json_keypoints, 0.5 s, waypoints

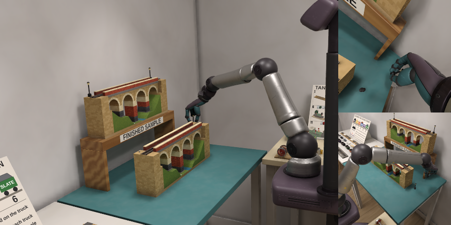R 641 -264 133, 1 0 -100, 100 -3 1, 6, tips 15 37 124, 24 56 125, 6 59 125, -10 41 57, -22 42 51. Camera -161 1477 643, 46 -86 -23, -88 -46 -6
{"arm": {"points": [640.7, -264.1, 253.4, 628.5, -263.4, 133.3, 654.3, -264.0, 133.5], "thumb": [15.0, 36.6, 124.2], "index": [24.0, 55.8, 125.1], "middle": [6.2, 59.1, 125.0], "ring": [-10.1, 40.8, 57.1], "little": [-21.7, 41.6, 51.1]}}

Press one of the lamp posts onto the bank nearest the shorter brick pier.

{"arm": {"points": [600.7, -171.1, 318.0, 590.7, -170.6, 198.0, 610.6, -171.5, 198.0], "thumb": [15.9, 48.3, 120.3], "index": [22.8, 50.9, 123.3], "middle": [5.9, 53.8, 122.9], "ring": [-9.9, 43.3, 55.5], "little": [-21.4, 41.6, 50.9]}}
